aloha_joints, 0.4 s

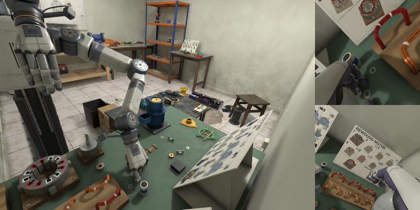R joints 141 -2 -111 104 -81 66 -79, 439 115 387, 0 0 -100, 100 0 0, 96, tips 15 -12 123, 21 106 124, 4 106 125, -13 107 122, -28 104 102. L joints 52 56 -83 94 33 -41 61, 571 286 -5, 1 -4 -100, -100 4 -1, 14, tips 17 -26 106, 17 -68 107, 6 -43 74, -10 -40 66, -22 -39 60. Torso joints 706. Base. Camera 920 115 537, -69 54 -48, 59 81 6
[0.904, 0.970, -1.446, 1.636, 0.568, -0.709, 1.059, 0.15, 0.017, -0.026, 0.106, 0.017, -0.068, 0.107, 0.006, -0.043, 0.074, -0.010, -0.040, 0.066, -0.022, -0.039, 0.060, 2.466, -0.041, -1.942, 1.807, -1.405, 1.146, -1.373, 1.00, 0.015, -0.012, 0.123, 0.021, 0.106, 0.124, 0.004, 0.106, 0.125, -0.013, 0.107, 0.122, -0.028, 0.104, 0.102, 0.706, 0.000, 0.000, 0.000]

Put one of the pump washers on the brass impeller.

[0.904, 0.969, -1.447, 1.635, 0.567, -0.710, 1.060, 0.06, 0.017, -0.030, 0.106, 0.018, -0.060, 0.107, 0.007, -0.043, 0.074, -0.010, -0.040, 0.067, -0.022, -0.039, 0.059, 2.465, -0.041, -1.942, 1.806, -1.405, 1.146, -1.375, 1.00, 0.015, -0.012, 0.123, 0.021, 0.106, 0.124, 0.004, 0.106, 0.125, -0.013, 0.107, 0.122, -0.028, 0.104, 0.102, 0.705, 0.000, 0.000, 0.000]
